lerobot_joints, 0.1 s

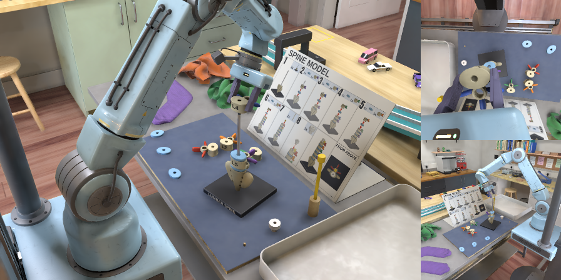R joints -4 34 22 96 -38 101 -18, 463 145 316, -50 -13 -86, -26 96 0, 48. Torso joints 573. Base. Camera -49 -666 871, 39 72 -58, 87 -49 -2
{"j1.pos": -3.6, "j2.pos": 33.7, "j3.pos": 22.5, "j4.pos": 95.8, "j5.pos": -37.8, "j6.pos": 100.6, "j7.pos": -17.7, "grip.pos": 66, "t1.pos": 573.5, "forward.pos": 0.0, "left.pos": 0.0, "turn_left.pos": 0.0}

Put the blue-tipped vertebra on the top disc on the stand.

{"j1.pos": -3.9, "j2.pos": 35.5, "j3.pos": 22.1, "j4.pos": 97.2, "j5.pos": -36.6, "j6.pos": 96.5, "j7.pos": -15.8, "grip.pos": 54, "t1.pos": 573.4, "forward.pos": 0.0, "left.pos": -0.2, "turn_left.pos": 0.0}
